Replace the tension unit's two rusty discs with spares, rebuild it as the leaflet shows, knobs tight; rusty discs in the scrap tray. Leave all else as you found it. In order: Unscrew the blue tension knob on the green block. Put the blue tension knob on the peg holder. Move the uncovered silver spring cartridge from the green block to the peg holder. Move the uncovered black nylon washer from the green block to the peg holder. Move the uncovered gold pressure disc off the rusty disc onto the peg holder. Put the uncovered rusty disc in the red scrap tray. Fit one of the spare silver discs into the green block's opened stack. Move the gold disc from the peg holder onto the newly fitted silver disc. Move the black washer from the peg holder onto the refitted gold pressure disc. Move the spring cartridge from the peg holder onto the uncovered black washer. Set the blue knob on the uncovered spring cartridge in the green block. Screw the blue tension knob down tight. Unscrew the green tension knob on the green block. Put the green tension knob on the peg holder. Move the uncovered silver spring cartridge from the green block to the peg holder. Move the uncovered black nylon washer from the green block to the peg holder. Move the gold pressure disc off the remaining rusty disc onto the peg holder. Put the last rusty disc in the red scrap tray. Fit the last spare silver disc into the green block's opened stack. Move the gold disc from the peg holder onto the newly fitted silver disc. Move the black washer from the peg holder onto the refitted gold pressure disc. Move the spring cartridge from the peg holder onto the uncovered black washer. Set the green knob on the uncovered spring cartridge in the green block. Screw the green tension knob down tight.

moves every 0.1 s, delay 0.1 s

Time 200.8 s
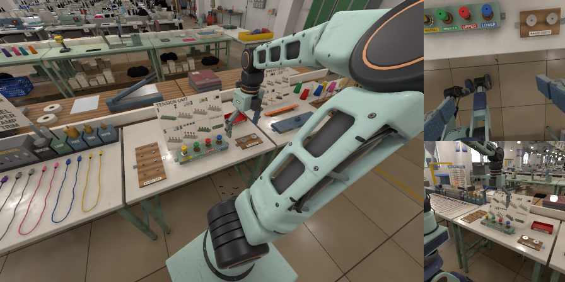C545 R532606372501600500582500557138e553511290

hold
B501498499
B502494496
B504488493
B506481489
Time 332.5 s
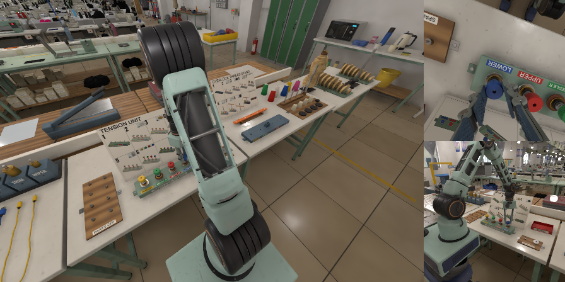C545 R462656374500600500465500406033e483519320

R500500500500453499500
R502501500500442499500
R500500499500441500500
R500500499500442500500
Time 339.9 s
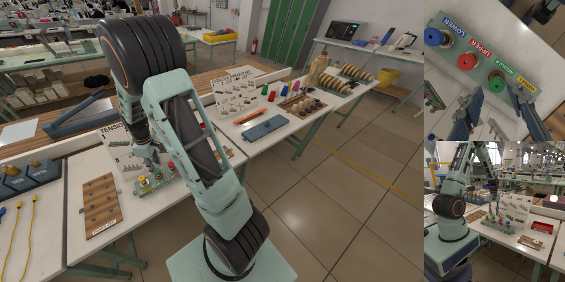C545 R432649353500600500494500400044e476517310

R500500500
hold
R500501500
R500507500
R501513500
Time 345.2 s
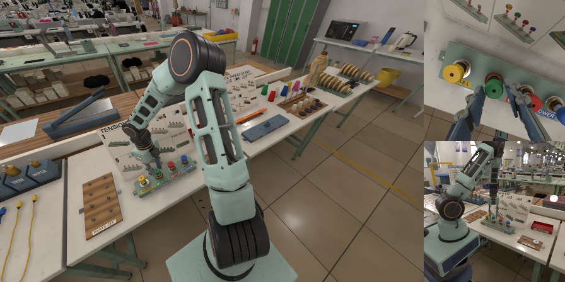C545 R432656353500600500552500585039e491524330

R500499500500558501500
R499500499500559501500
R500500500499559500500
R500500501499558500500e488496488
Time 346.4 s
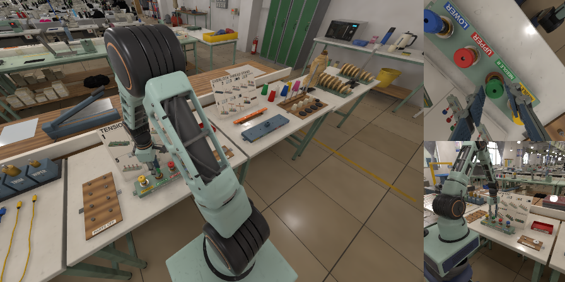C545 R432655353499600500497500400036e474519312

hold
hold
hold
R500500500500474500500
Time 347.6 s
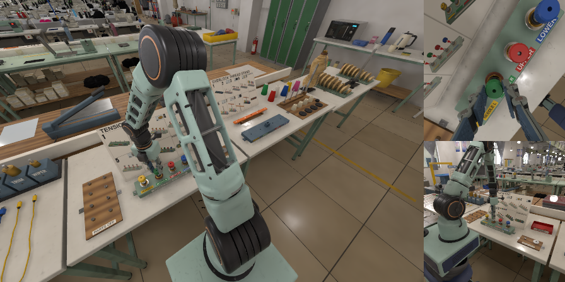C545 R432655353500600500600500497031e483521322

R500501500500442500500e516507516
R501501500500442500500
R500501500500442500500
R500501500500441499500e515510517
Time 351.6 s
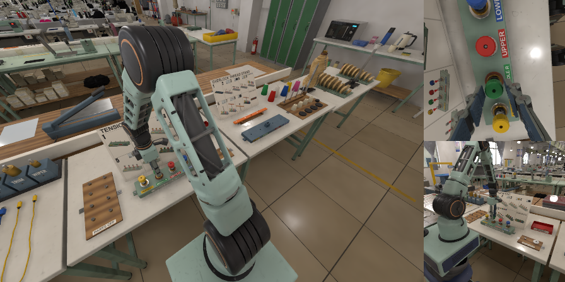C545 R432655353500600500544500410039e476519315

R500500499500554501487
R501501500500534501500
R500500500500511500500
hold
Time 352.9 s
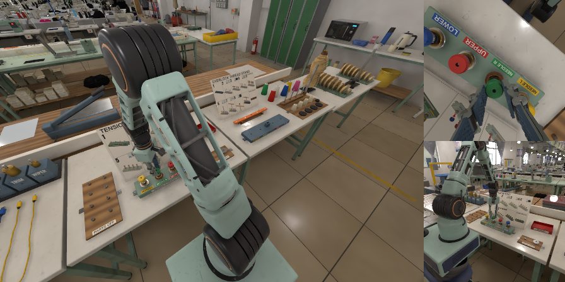C545 R432655353500600500498500400031e474519313

R500500499500442500500
R501500499500441500500
R500500499500441500500e516502516
R500500499500441500500
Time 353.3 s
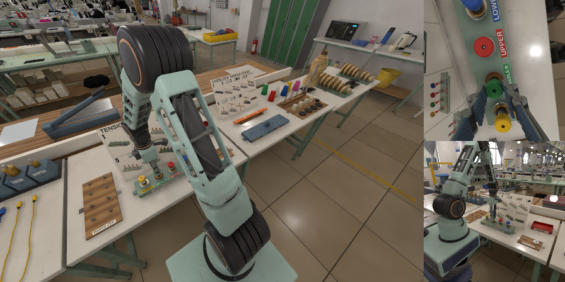C545 R432655353500600500576500435031e480520319

R500500499500441500500
R500500499500441499500
R500500499500441499500
R500500499499442499500e517508518
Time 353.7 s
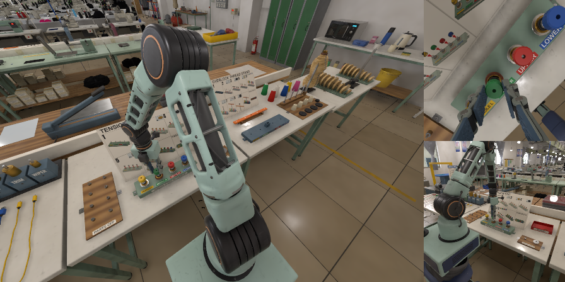C545 R432655353500600501600500508031e485521323

R500500499499441499500
R500500499500441500500
R500500499500441500500
R500501499500441499500e516512517
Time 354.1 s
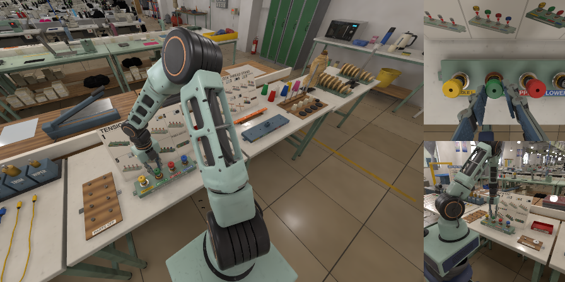C545 R432655353500600500556500583031e491524330

R500501499500442499500
R500501499500441500500
R500501498500442500500
R500501498500442499500e514515516
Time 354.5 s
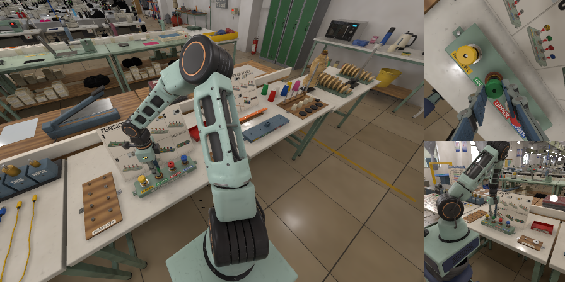C545 R432655353500600500459500591031e500530338

R500501498500442499500
R501501498499442500500
R501501498499441500500
R501501498499441499500e513519516
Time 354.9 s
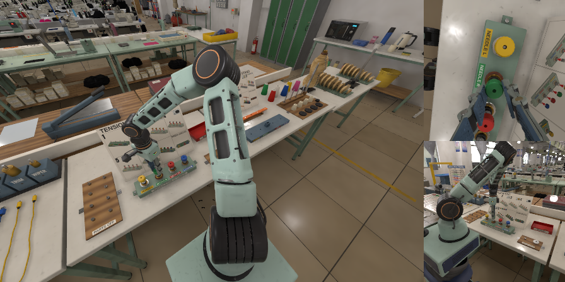C545 R431655353500600501403500526031e505537344

R501501498499442499500
R501501498499446499500
R501501498499466499500
R502501498499492500510
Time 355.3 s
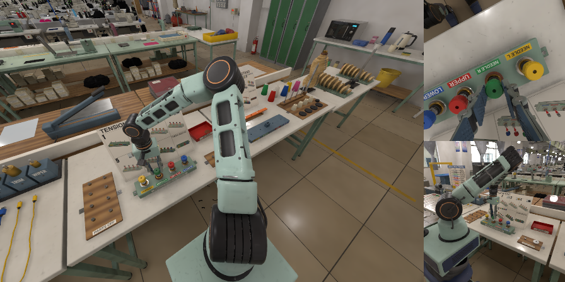C545 R431655353500600500415500447031e509543349

R502501498500523500508e498496497
R501501499500548500500
R499500499499557500500
R500500500499559500500
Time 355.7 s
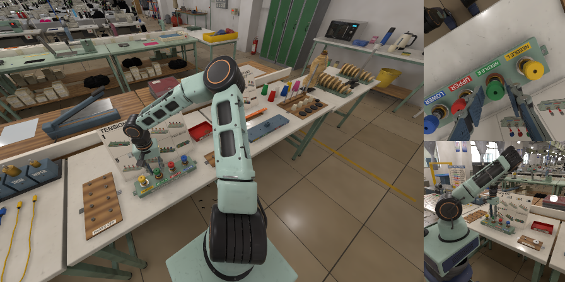C545 R432655352500600500403500476041e508541347

R500500501500559500500e488485487
R500499501500558500500
R500499500500558500500
R499499500500559500500
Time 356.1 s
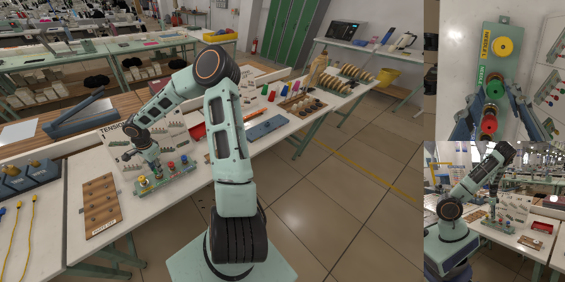C545 R432655353500600500429500570039e501531339

R499500500500558500500e487488487
R500500500500558500500
R501500500500559501500
R499499500500558501500
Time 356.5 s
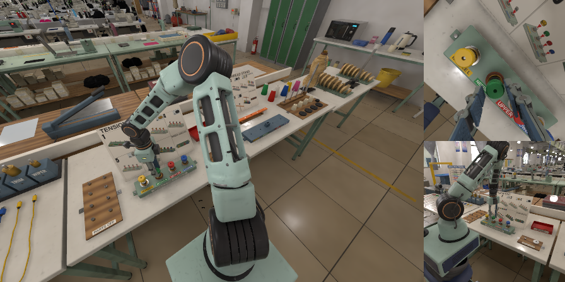C545 R432655352500600500500500600039e496528335

R499499500500557500500
R500500500499557500500e487493487
R500500500500558501500
R500500501500558500500
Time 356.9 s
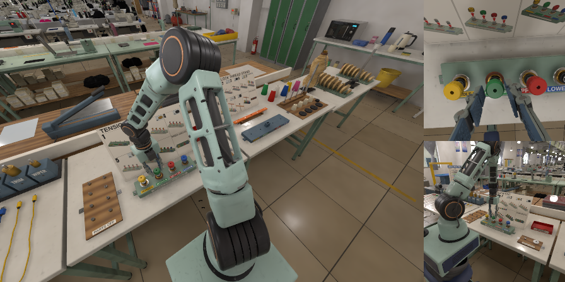C545 R432655353500600500584500554039e488522326

R500499500500559500500
R500499500500558501500e489495488
R500500499500557501500
R500500500499558500500
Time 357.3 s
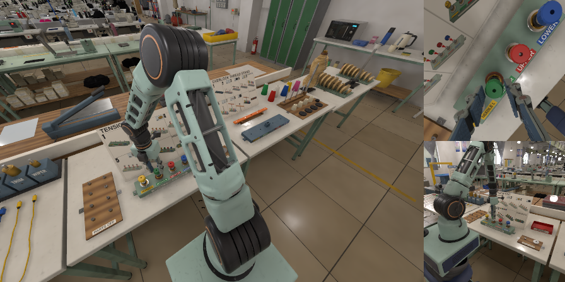C545 R432655353500600500598500478039e483520322

R499500500500558500500
R500500500500558500500
R500500500500558500500
R500500500500554500487e490499489
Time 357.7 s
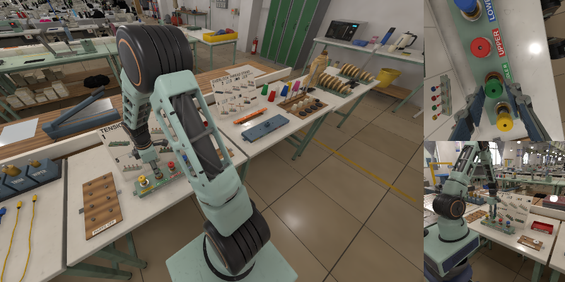C545 R432655353500600500544500410039e477519315

R500500500500534500500
R501500500500512500500
hold
hold
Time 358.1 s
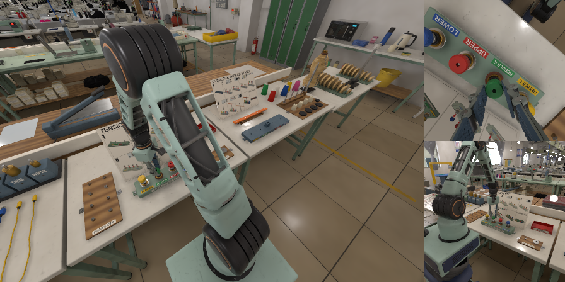C545 R432655353500600500493500400031e474519312

hold
R500500499500474500500
R500500499500449500500
R500500499500442500500
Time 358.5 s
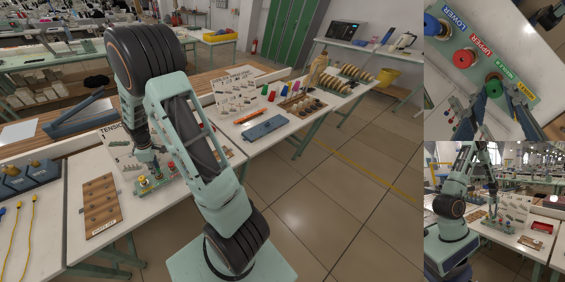C545 R432655353500600500519500402031e475519313

R500500499500442500500
R500500499500442500500e515502515
R500500499501442500500
R500500499500441500500
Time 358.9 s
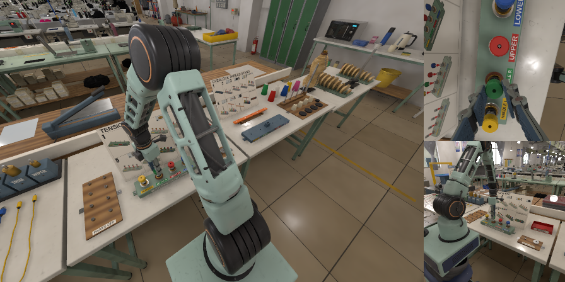C545 R432655353500600500593500464031e482520320

R500500499500441499500
R500500499500441499500e516506517
R500500499500442499500
R500500499499442499500
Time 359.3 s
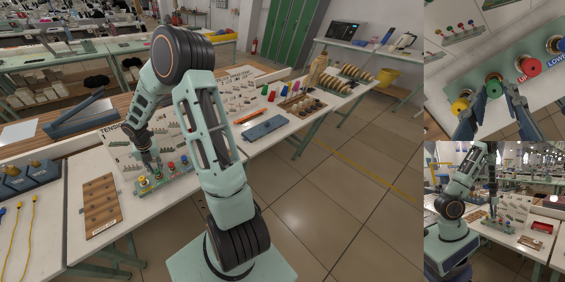C545 R432655353500600501591500541031e487522325

R500500499499442499500
R500500499500442499500
R500500499500441500500e517512517
R500501499500442500500
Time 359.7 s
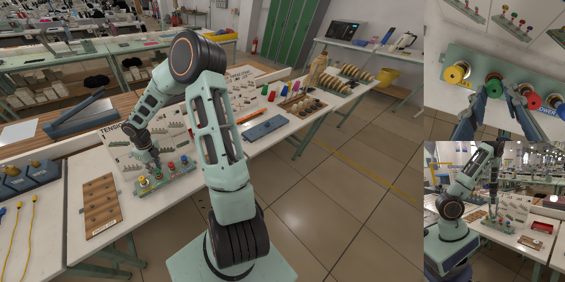C545 R432655353500600500515500599031e495526334

R500501499500441500500
R500501498500441499500
R500501498500441499500e515515516
R501501498500442500500
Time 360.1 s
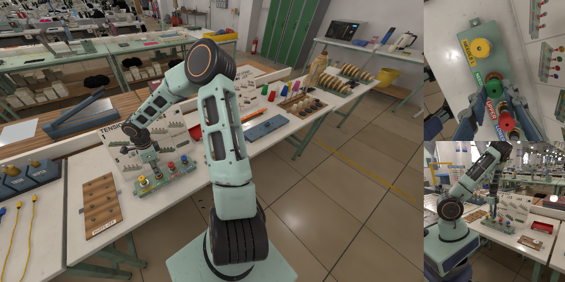C545 R432655353500600500431500573031e501532340

R501501498499442500500
R501501498499441499500e514518515
R501501498499441499500
R501501498499441499500
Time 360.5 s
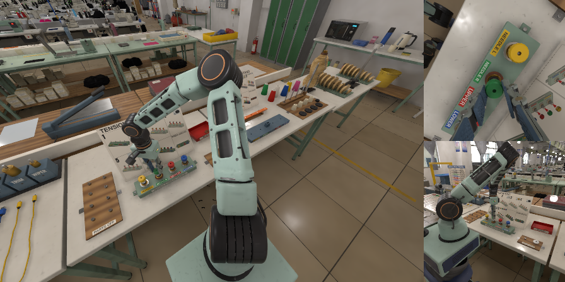C545 R431654353500600500400500493031e507539346

R501501498499445499500e511518513
R501501498499466500500
R501501498499493500510
R501501498500523500508
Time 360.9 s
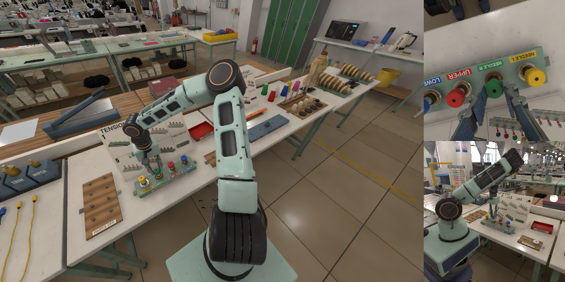C545 R431655353500600500417500445033e510544349

R501501499500547500500
R501500500499558500500e490485489
R500500500499559500500
R500500500500559500500
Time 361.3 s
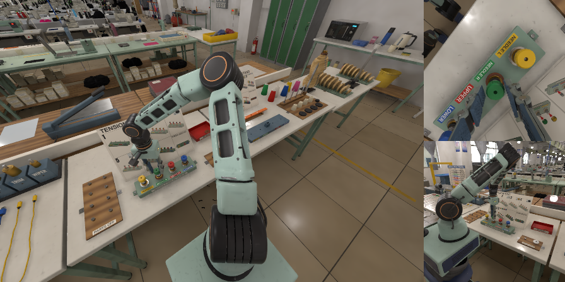C545 R432655353500600500401500510039e507539346

R499499500500559500500e488485487
R500499500500558500500
R500500501500558501500
R500500500500559501500
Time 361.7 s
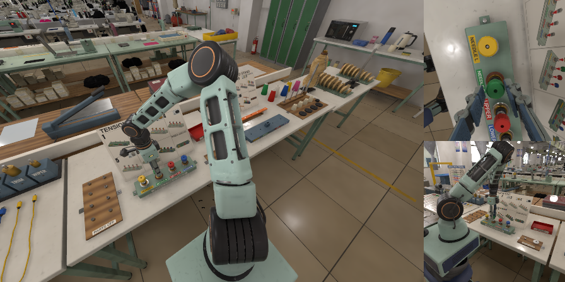C545 R432655353500600500455500590039e499530338

R500499500500559500500e486488486
R500499500500559500500
R500500500500558500500
R500500500499557500500
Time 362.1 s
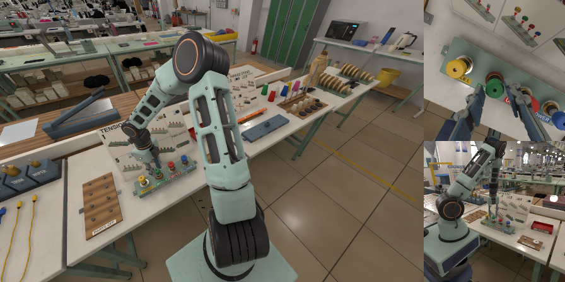C545 R432655352500600500543500590039e493525331

R499500500499558501500
R499499500500559501500e487493486
R500499500500559500500
R501500500500558500500
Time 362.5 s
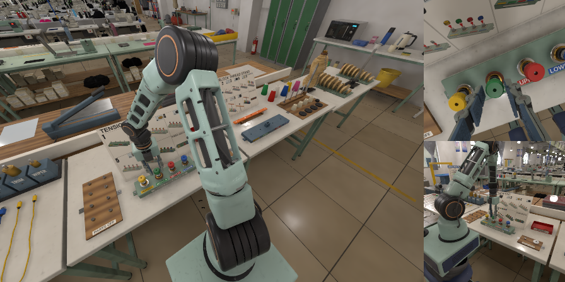C545 R431655353500600500597500523039e487522325

R500500500500558500500
R500500500500558500500
R500500500500558500500e489497488
R500500500500558501500
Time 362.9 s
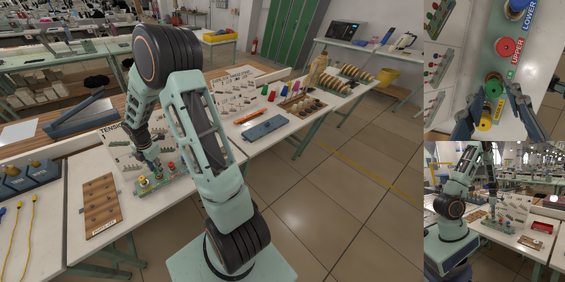C545 R432655353500600500585500447039e482520320

R500500500500558501500
R499499500500559500500
R499500500500554500487
R500500500500533500500
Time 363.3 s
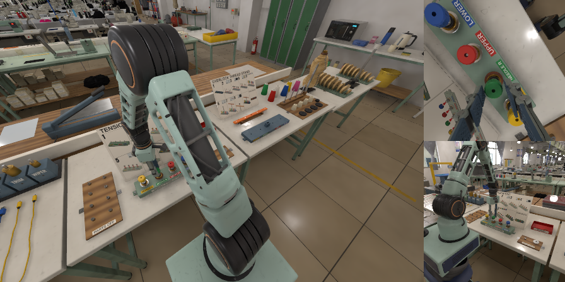C545 R431655353500600500504500400039e475519313

R501500500500512500500
hold
hold
hold
R501500499500474500500
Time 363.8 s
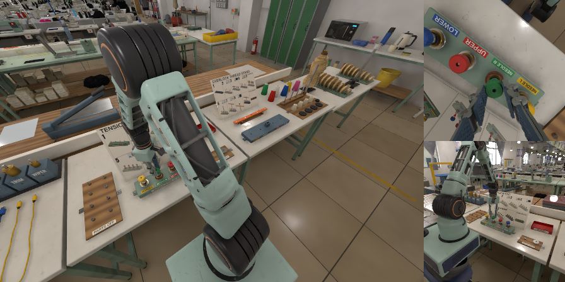C545 R432655353500600500493500400031e474519312

R501500499500449499500e513501514
R501500499500442499500
R501500499500441500500
R501500499500440500500
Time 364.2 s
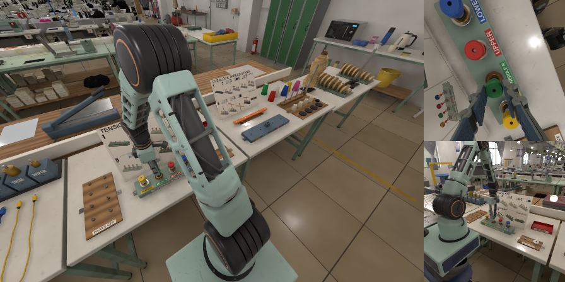C545 R432655353500600500559500420031e480519317

R501500499500441499500
R501500500500441499500e516505516
R501500500500441499500
R500500500499441499500
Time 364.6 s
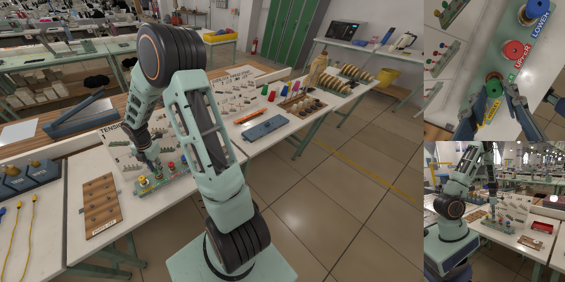C545 R432654353500600501600500497031e486521323

R500500500500442499500
R500500499500442499500e515508516
R500500499500441499500
R500501499500441499500
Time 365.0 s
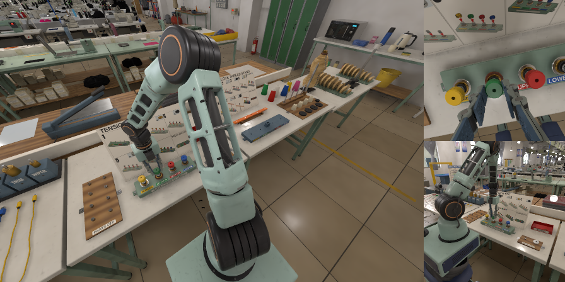C545 R432654353500600500565500576031e492524330

R500501499500441500500
R500501499500440500500e516512517
R500501499500441499500
R500501498500442499500
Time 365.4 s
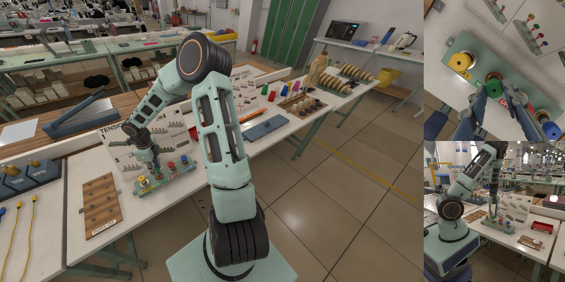C545 R432654353500600500492500600031e497528335

R500501498500442500500e515516516
R500501498499442500500
R501501498499440500500
R500501498499441499500
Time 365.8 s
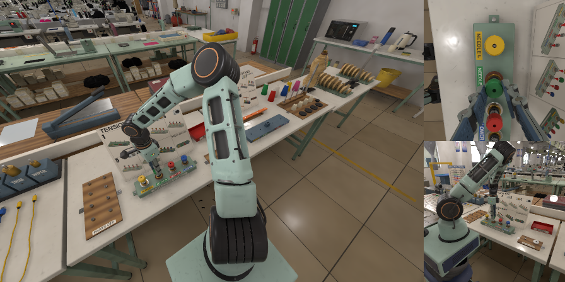C545 R431654353500600500411500546031e505536343

R501500498500442499500e512518514
R501500498499442499500
R501500498499446500500
R501500498499466500500
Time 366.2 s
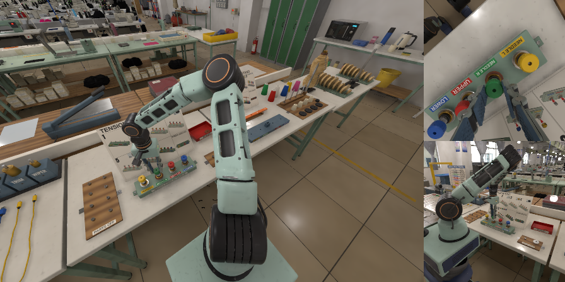C545 R431654353500600500408500460031e510543349

hold
hold
hold
R501493497500500499500
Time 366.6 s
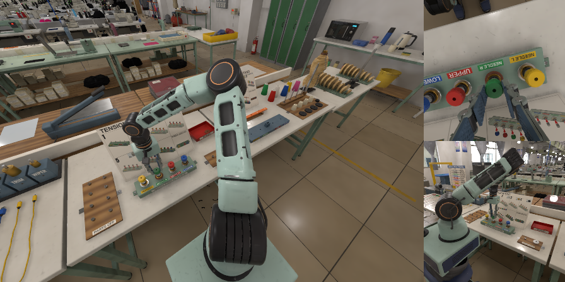C545 R431654353499600500418499443031e510544349

R499485496500504499500
R487482491499524500500e489489492
R473484487499545500500e473486489
R460489480500553500500e459486486
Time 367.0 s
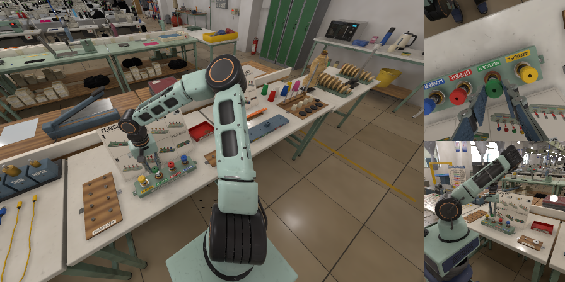C545 R427648351500600500407499464031e505539346

R452493476500555500500
R451499475500554500500
R450503475500555501500
R451509476501555501500e452505482
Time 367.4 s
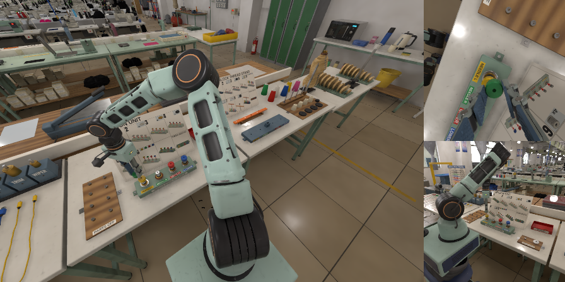C545 R407646340501600499411501545031e483536338

R451513476500555501500
R453518477500554501500
R454520477500555501500
R454522476501556501500
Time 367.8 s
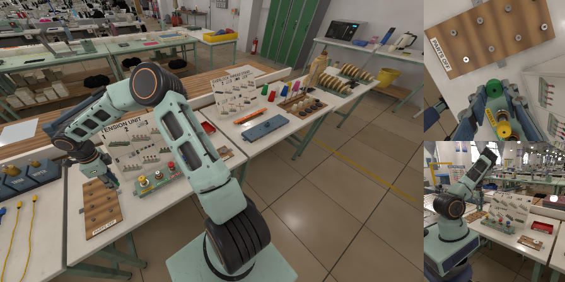C545 R386653330501600499474501597031e461543328

R455523477501555502500e458523475
R457522479501554502500
R462520482500552502500
R473514486500543501500
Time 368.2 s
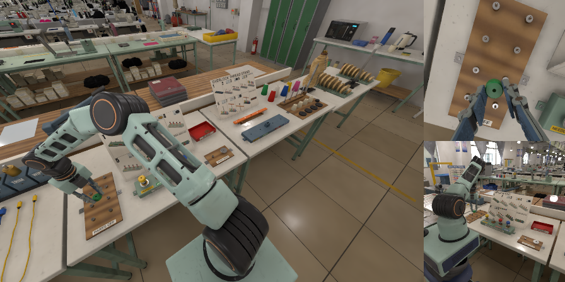C545 R369661321501600500546500589031e447551319

R484509492500532501500
R493504498500517501500
hold
hold
